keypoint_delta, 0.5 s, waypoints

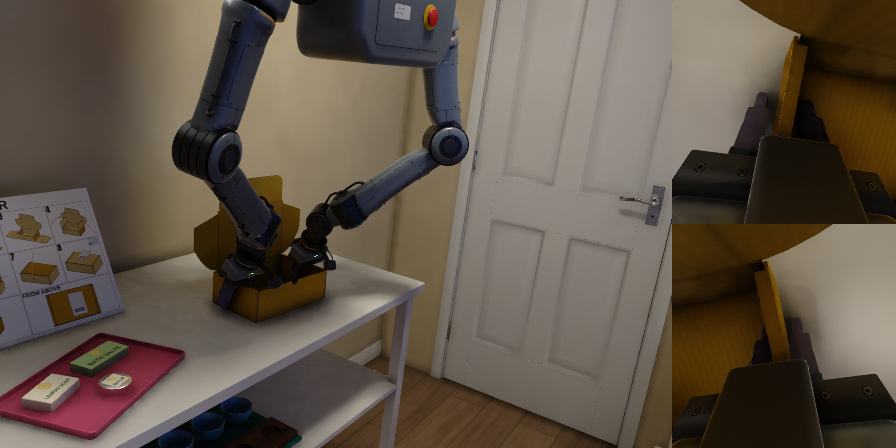R -54 589 1551, -27 92 30, 66 -6 75, 16. L -204 585 1370, -33 91 27, 64 0 77, 34. Base. Camera 610, 2 26 96, 100 -9 0

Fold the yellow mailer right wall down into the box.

R505500502477497480498500509 L504455494516507488516507488 B500500500
